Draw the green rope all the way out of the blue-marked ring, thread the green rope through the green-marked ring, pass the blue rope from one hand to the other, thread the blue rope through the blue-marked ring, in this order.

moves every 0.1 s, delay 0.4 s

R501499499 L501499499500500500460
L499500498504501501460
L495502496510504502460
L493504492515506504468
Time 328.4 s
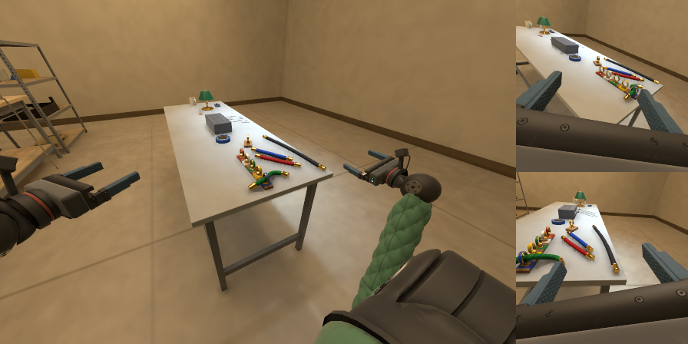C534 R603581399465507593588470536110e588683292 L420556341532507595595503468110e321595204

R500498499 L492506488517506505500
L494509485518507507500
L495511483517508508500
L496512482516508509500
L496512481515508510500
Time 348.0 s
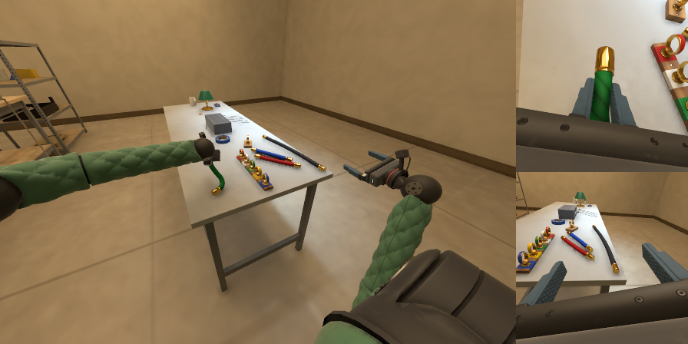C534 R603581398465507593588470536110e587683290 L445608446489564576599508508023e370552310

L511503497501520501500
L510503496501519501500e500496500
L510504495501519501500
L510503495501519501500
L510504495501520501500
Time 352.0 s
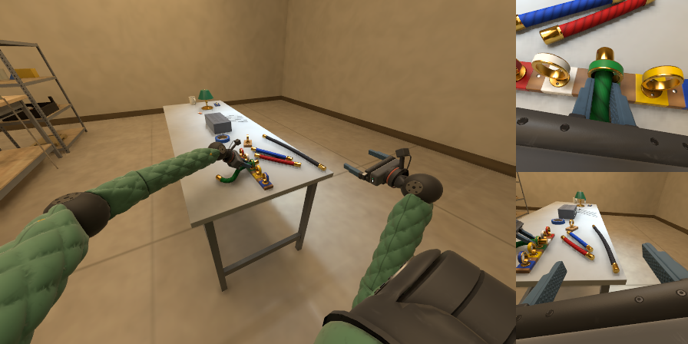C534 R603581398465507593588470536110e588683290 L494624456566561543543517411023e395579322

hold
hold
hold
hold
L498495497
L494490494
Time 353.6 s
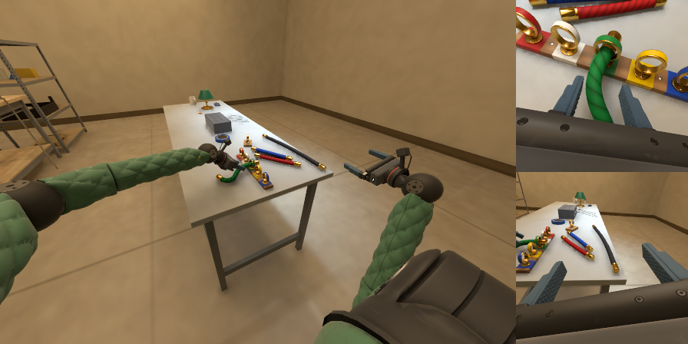C534 R603581398465507593588470536110e588683291 L483620446558562552562508422052e378563315

hold
hold
L501498499500496500500
L502498500500491500500
L504498500500486500500e511495507
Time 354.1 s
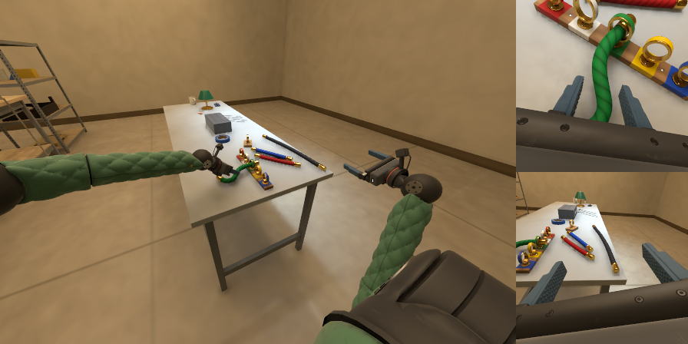C534 R603581398465507593588470536110e588683291 L476622438550564558576501435052e372549312

L504499501499483500500e506518505
L504500501500482499500e506529506
L502501503500483499500e509524507
L503509505501487500500
L504516506501493500500
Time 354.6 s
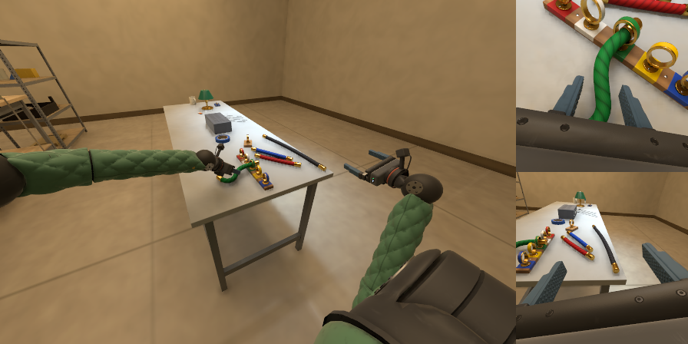C534 R603581398465507593588470536110e588683291 L476622439543564563583500444052e374545313

L503516506500497500500
L501511505
L501504502
hold
hold
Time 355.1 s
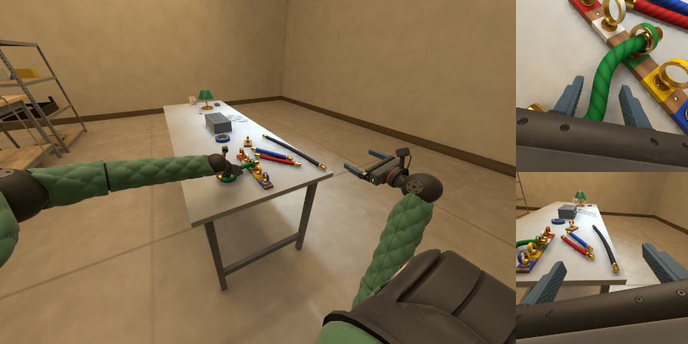C534 R603581398465507593588470536110e588683291 L478626442526564572594500466052e377557315

hold
L500498499500500500460
L500498499500500500460
L500498499501500500460
L499499499501500500460
L499499498500500500471
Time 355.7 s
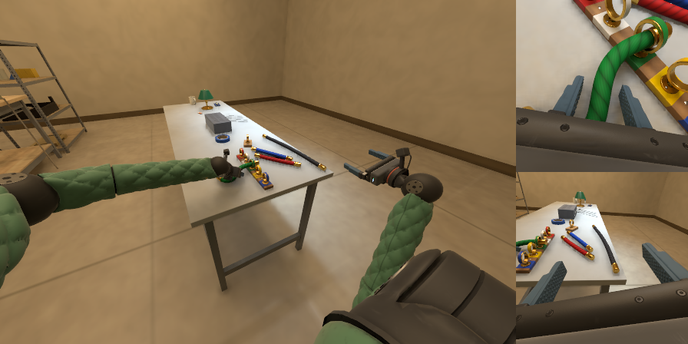C534 R603581398465507593588470536110e588683291 L479629443526565572594499467052e379560316

Le505498503
L501498499
L505497503500502500500
L511497507500505500500
L518495512501509500500
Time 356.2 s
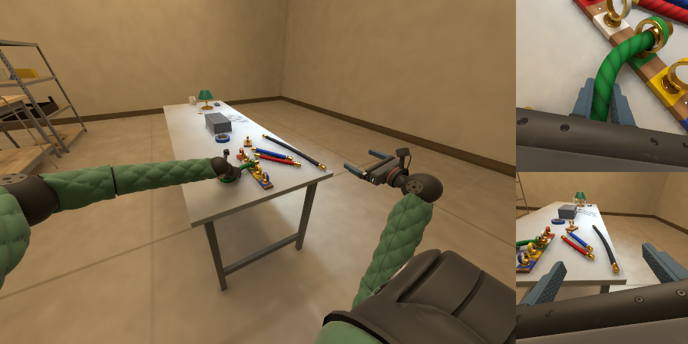C534 R603581398465507593588470536110e588683291 L479630443526564572594500467023e379560316

L523495514501512500500e527487516
Re501501503 L523495515500514500500e530484516
Re500501501 L521495514500514500500e528490514
Re499500500 L515495510500511500500e522500511
L511496506500508500500e517506508
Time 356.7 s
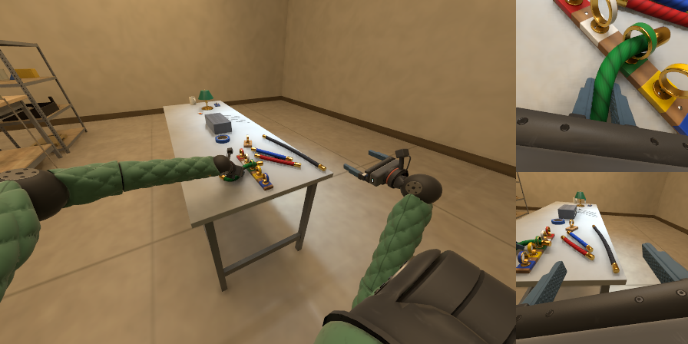C534 R603581398465507593588470536110e587683290 L485630447532564570591500458023e383559319

L505497502e510508505
Le506510503
hold
hold
hold
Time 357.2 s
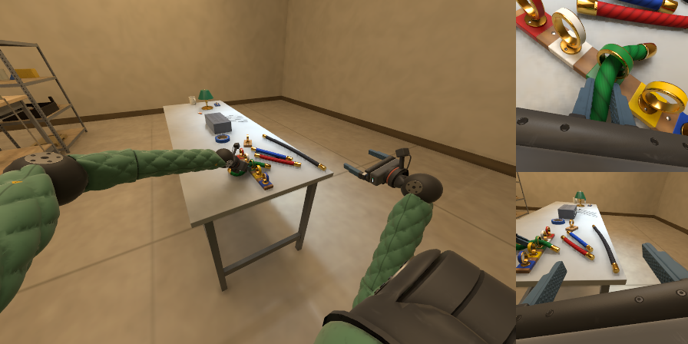C534 R603581398465507593588470536110e588683290 L493627454545564562581500441023e394552324

hold
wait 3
R498498503499498499460 L500499498500500500529
R496498509497496497460
R494498519495492495460
R493499526493489493460 L500498498
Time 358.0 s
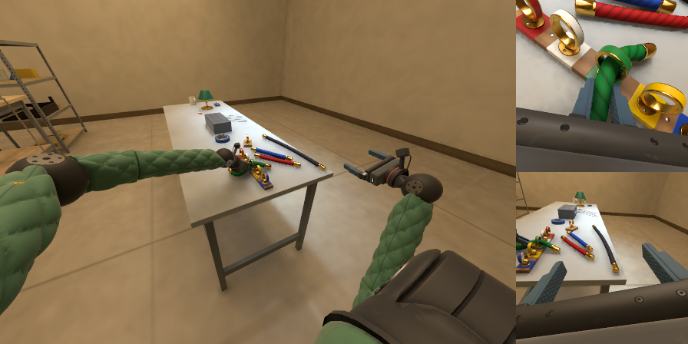C534 R603581398465507593588470536110e588683290 L493628454545564562581500441023e394553324

R491499530491488492474
R488500533490487491500 L499497497
R486502536489487492500 L498494495
R484504538488487492500 L496489493
R480507539487488493500 L493481489
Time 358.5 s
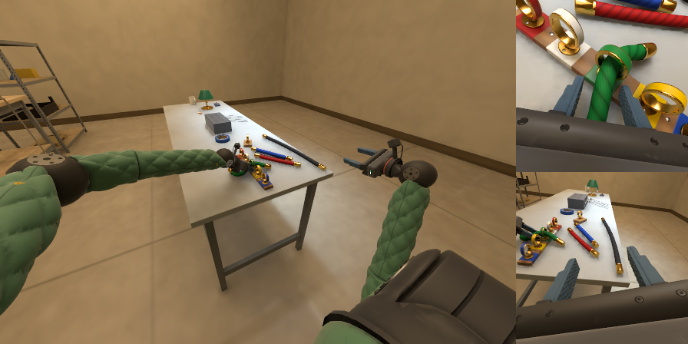C534 R600581407454518587580466549070e598678296 L493628453545564562581500441052e394553324

R477510541486489494500 L490472486
R474511542486490496500 L488463483
R473511541486492497500 L489458482e486476490
R470512541485494498500 L489454483
R469511541486496498500 L491456484
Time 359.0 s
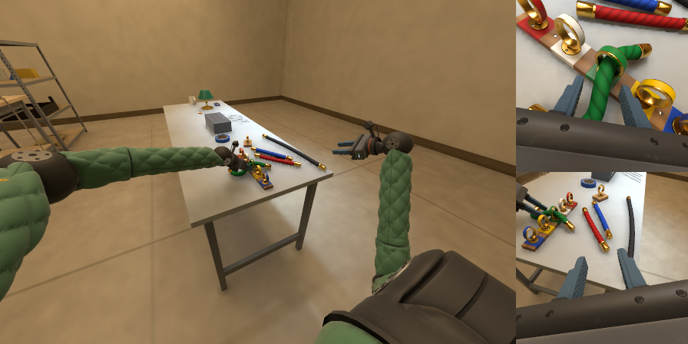C534 R590585430439545566560472575044e620659317 L490621450545564562581500441052e388547321

R470511541487498498500 L493466488
R470512542489499499500 L495478491
R472516542492500499500 L498488495
R473520541495501500500
R474523539497503501500
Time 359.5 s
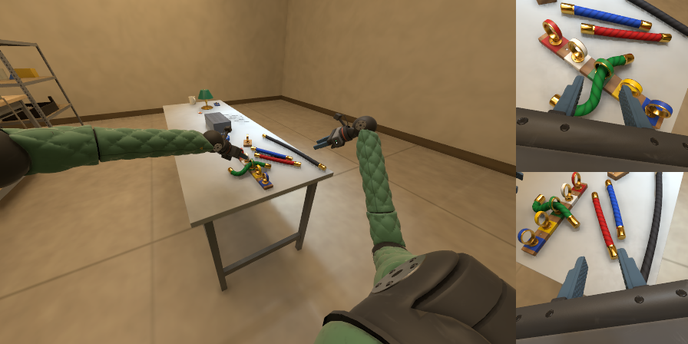C534 R577591450435561546551489585044e624646333 L485601443545564562581500441052e381535315

R474527538499503502500
R476528536501503502500
R479527532501503502500
R483521524501503502500 L500498498
R489512515
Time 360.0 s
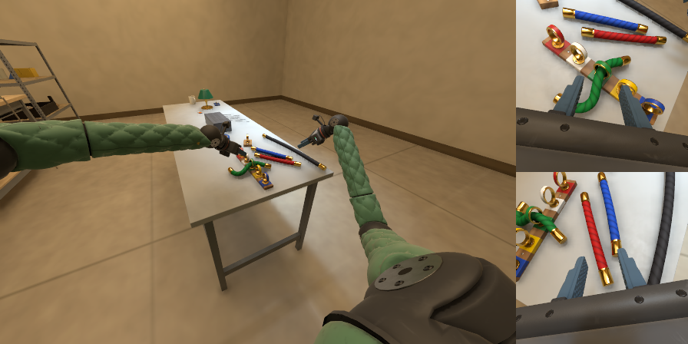C534 R563603472436566539552500586044e617638348 L485598441545564562581500441052e379531313

R494505507
R497500501501501500500
R499497499
hold
hold
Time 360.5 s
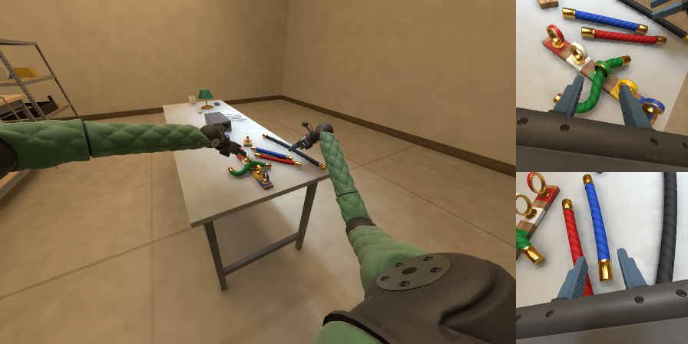C534 R555615486436564541555501584044e607639353 L485598441545564562581500441052e379531313

hold
R500497498
R500495497
hold
hold
R500498499
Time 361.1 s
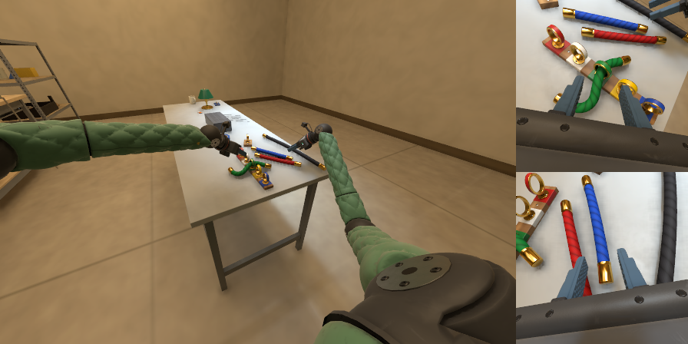C534 R555615486436564542555500583044e606640353 L485598441545564562581500441052e379531313

L500499499
R499500499
R496508501500501500500
R492518504
R489526506500502500500 L500498498
R488528506
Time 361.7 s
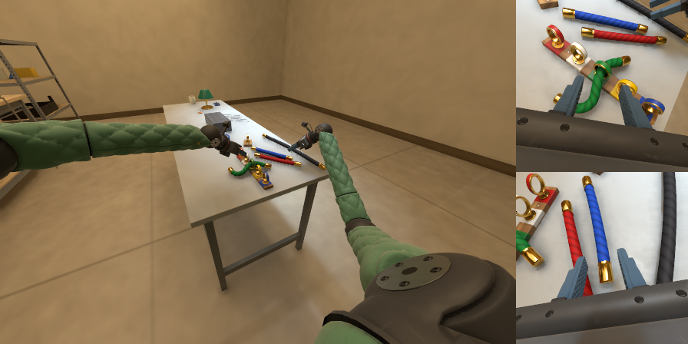C534 R555614486436564542555500583044e606640353 L485598441545564562581500441052e379531313

R491525504
R497518501501501500500
R503511497
R507505495
R509500495
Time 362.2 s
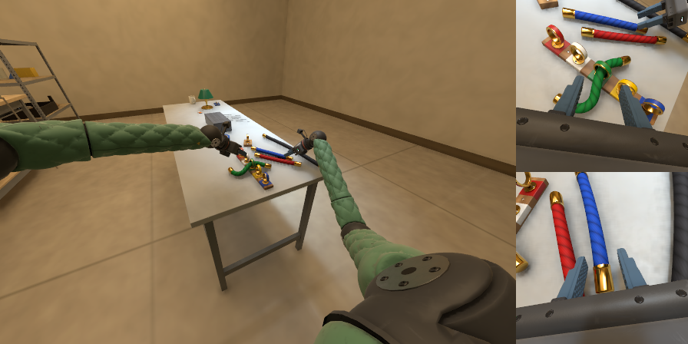C534 R550626489437564543557500582044e602643351 L485598441545564562581500441052e380531313

R507499495
R504498496
R501498498
hold
hold
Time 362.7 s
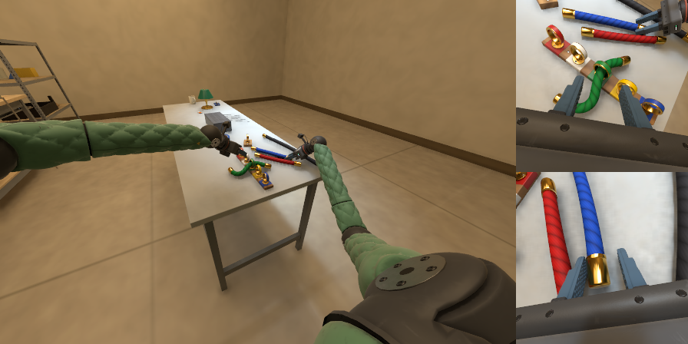C534 R553632488437564545558500582044e603646349 L485598441545564562581500441052e379531313

hold
R500497499500500500460
R500497499500500500460
R500498499500500500460
R500498498500500500460
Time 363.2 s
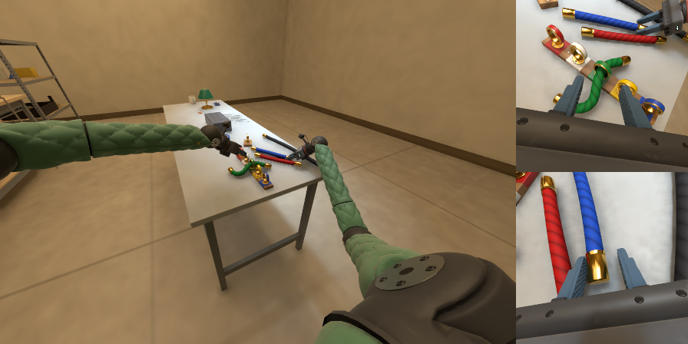C534 R554632487437564544558500582044e603646348 L485598441545564562581500441052e380531313

hold
hold
L500498498
R500495499 L501494498501501500500
R500491499 L502489498502503500500
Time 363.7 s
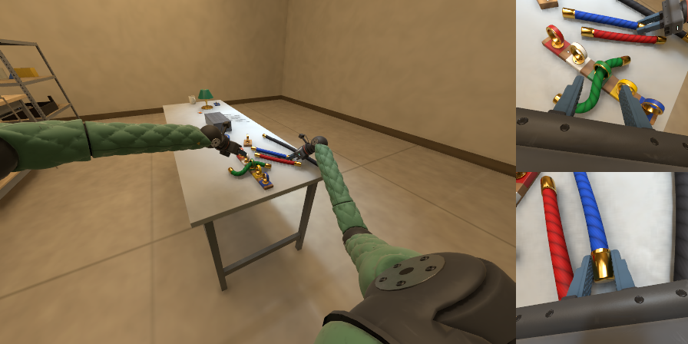C534 R554632487437564544558500582027e603646348 L485598441545564562581500441052e380531313

R499481499 L503481499503507499500
R498473499501499501500 L505475499504510498500
R497461500502497503500 L506469499505512498500
R496453502502495504500 L507467499505512498500
R495445503502494504500 L507466500505513498500
R493443503502493504500 L508466500505513497500
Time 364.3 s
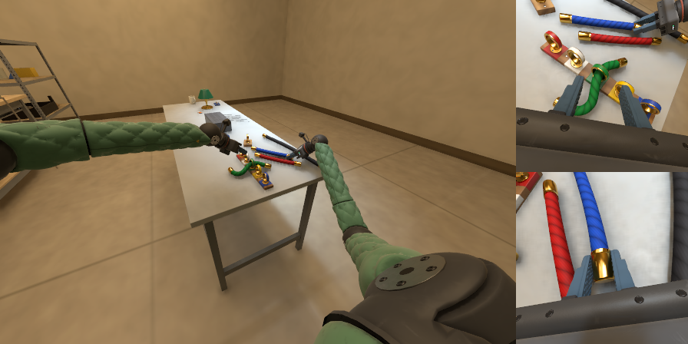C534 R553629487437564544558500582027e603645349 L486594441549563561578501437052e378532313

R493441502503492505500 L507466499505513497500
R493441502503492505500e491470526 L508467499505513498500
R494440502503492505500 L507466499506513498500
R494441500503493505500 L508468499506513497500
R496443493502494505500 L506473499505513497500
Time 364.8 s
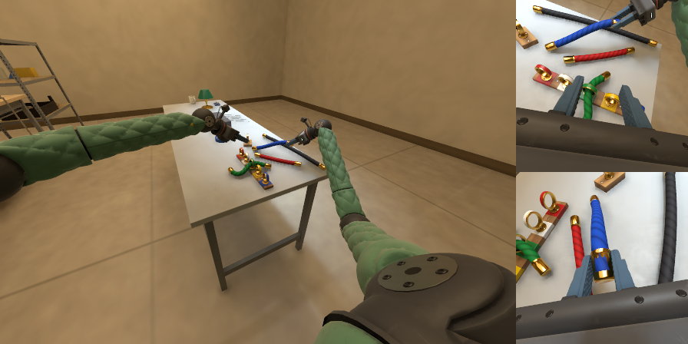C534 R551605489430559540550501586027e601636358 L490578442564556553562504422052e376544312

R498444487502494505500 L507477499505513497500
R499449478503495505500 L507480498505513498500
R496457470502496505500 L507482498505513498500
R489466462502495505500 L507484498505513498500
R481476458501495504500 L506485499505513497500
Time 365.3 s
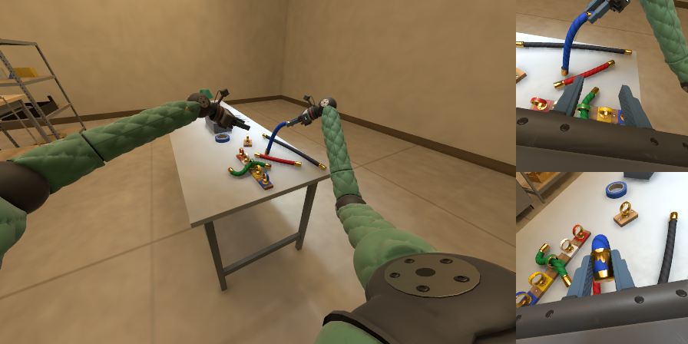C534 R548576489421552532538501592027e598622370 L493563442577549541542510410052e380553315

R473483455501495504500 L506484499505513497500
R469488453501494503500 L506485498505512498500
R466491451500494503500 L507484498505512498500
R467490451500494503500 L507485498505512498500
R470491455500494503500 L511489498504510498500
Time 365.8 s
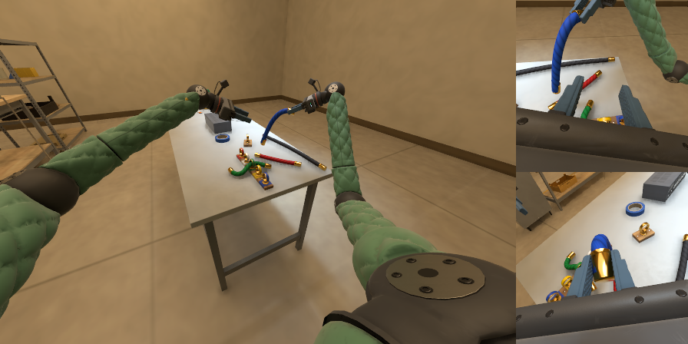C534 R543556472415544527530500595027e596623370 L497554442588542523518517403052e390561321

R474492461501495503500 L514495499503507499500
R480494470500497503500 L519501500502504499500
R487495481500498502500 L522505500501502500500
R494496490 L522507500
L521506500
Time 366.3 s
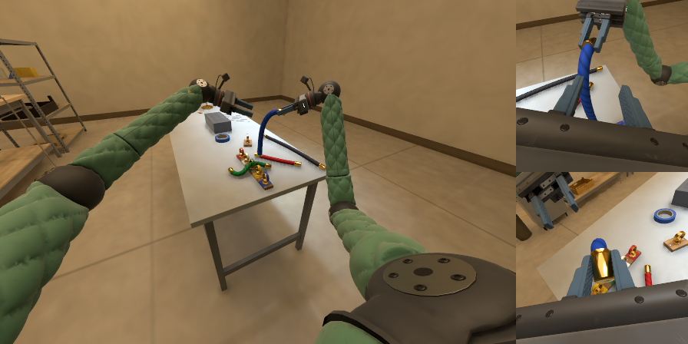C534 R528552450411541520521500598027e592630367 L501548442592538509500525403052e399561325

R499498498 L518505499
L513504499
L509502499
R499497498 L505501499
L502499498
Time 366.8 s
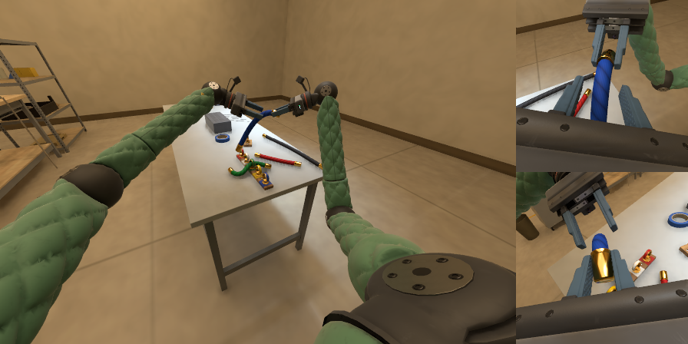C534 R522551441410539517518500598027e589633365 L512551443593537506495526404052e408562328

hold
hold
hold
hold
R500497499500500501500
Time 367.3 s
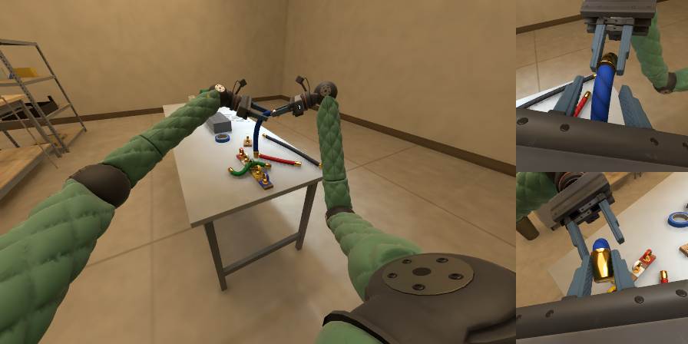C534 R522551441410539517518500598027e589633365 L517553443593537506496526404052e411563329

hold
L499498498
hold
hold
hold
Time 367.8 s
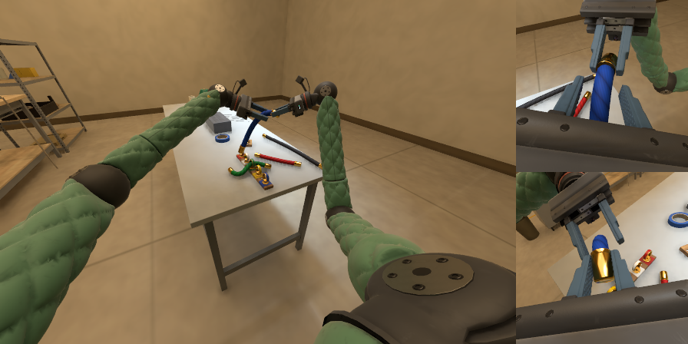C534 R522551442409539517518500598027e589633365 L517553443593537506496526404052e411563329

L499498498
hold
R500498498
hold
hold
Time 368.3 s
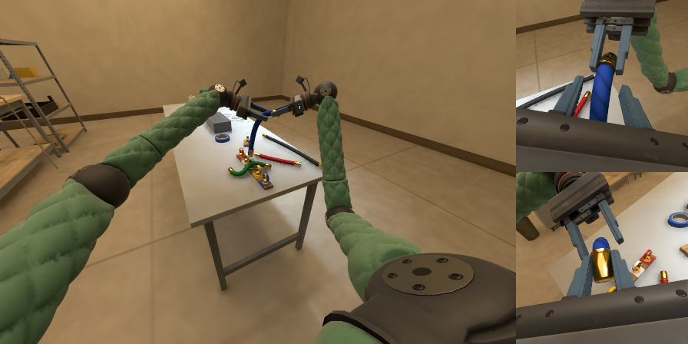C534 R522551442409539517518500598027e589633365 L517553443593537506496526404052e411563329

hold
hold
hold
hold
hold
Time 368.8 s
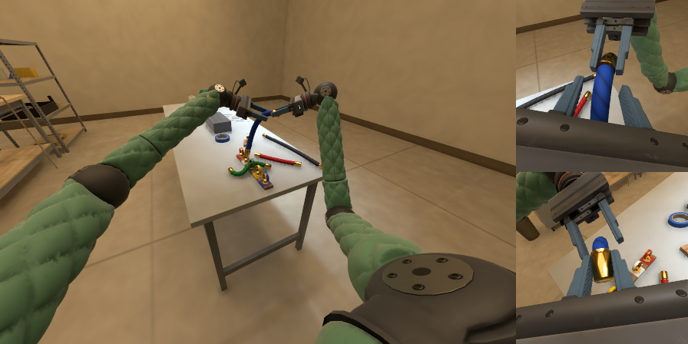C534 R522551442409539517518500598027e589633365 L516553443593537506496526404052e410563329

hold
hold
hold
hold
hold
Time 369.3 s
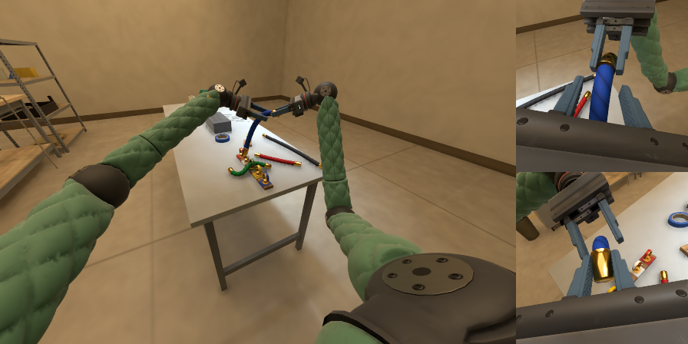C534 R522551442409539517518500598027e589633365 L516553443593537506496526404052e410563329

hold
hold
hold
L499498498499499497500
L498499498498499493500
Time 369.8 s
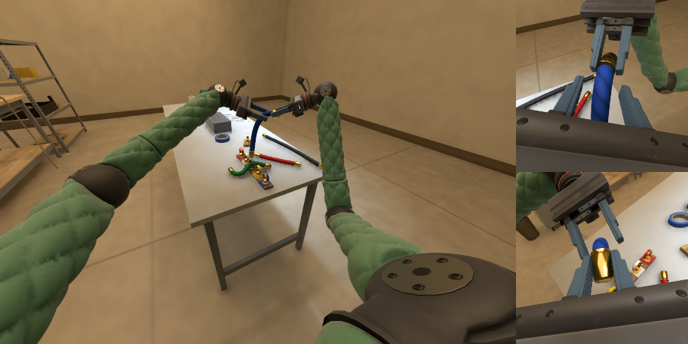C534 R522551442409539517518500598027e589633365 L516553443593537506496526404052e410563329

L496500498497499489500
L497499498497499487500
L499500498497499487500
L503499499497499489500
L506500499
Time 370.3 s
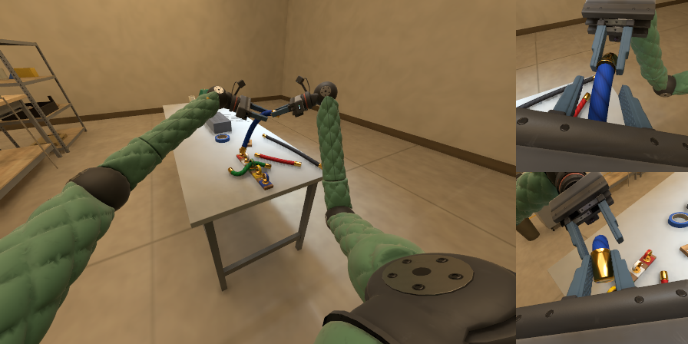C534 R522551442409539517518500598027e589633365 L516553443594533506498525403052e410566329

L506499498
L503498498
hold
hold
hold
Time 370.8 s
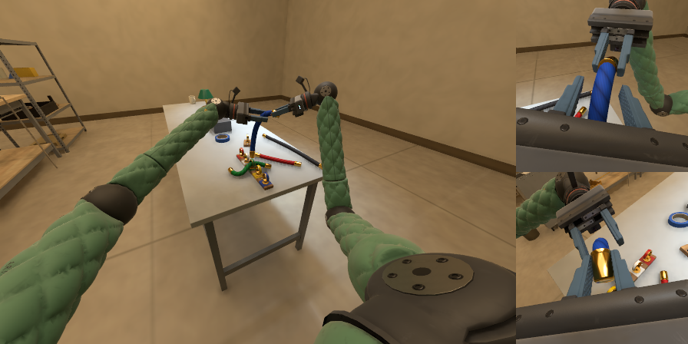C534 R522551441409539517518500598027e589633365 L517554443599516506503519402052e411577327

hold
hold
hold
L500498498500500499460
L500498499500500499460
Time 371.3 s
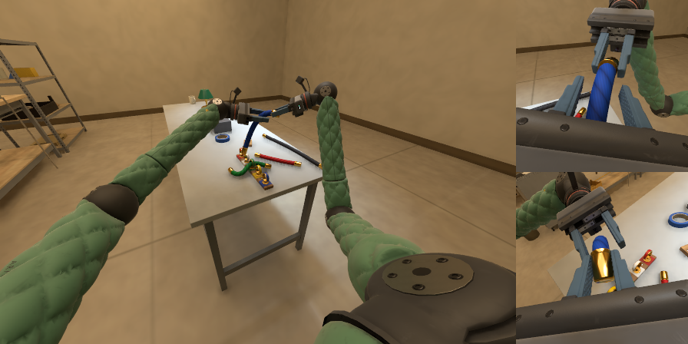C534 R522551442409539517518500598027e589633365 L517554443599516507503519402052e412577328

L500498499500500500460
L500498498500500500463
hold
hold
hold
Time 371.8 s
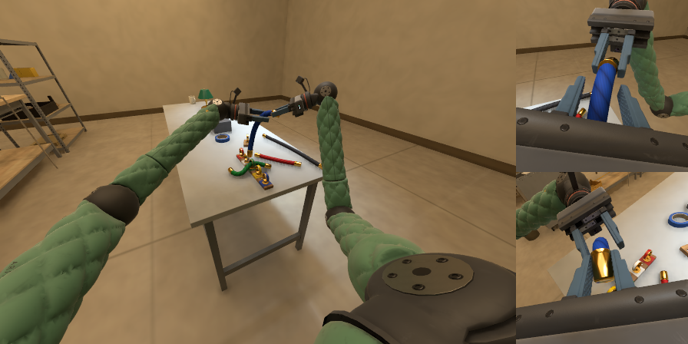C534 R522551442409539517518500598027e589633365 L518554443599515506504519402037e412577328

hold
hold
R499497498500499500533
hold
hold
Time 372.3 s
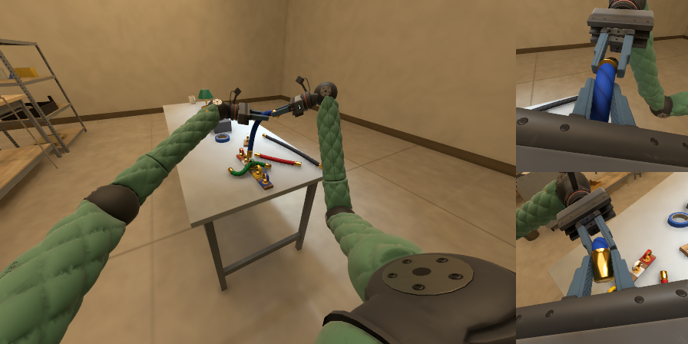C534 R522551442409539517518500598027e589633365 L518554443599515506503519402023e412577328

hold
hold
hold
R501498498
R505496497
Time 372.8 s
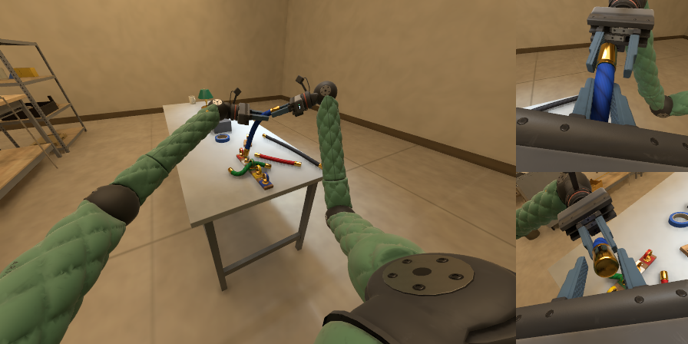C534 R522551442409539516518500598055e589633366 L518554443599515506504519402023e412577328

R511493496e501500500 L499497497
R521488495 L495498494500498502500e497495500
R529485492e527491497 L488499490499497504500e486495496
R531484486e540490492 L477498483498495506500
R531485478e534494490 L469500475497492509500
